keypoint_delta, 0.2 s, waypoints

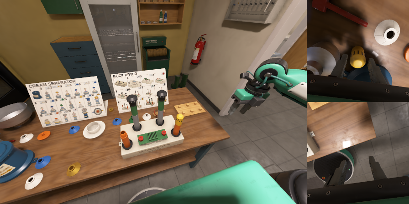R 403 364 335, 0 100 1, 100 0 9, 50. L -837 557 240, 1 100 -1, 87 -1 50, 48. Base. Head -15 42. Camera 616, 0 67 74, 100 0 0

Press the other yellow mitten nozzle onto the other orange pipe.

R500500500 L501517501499500499499500499 B500500500
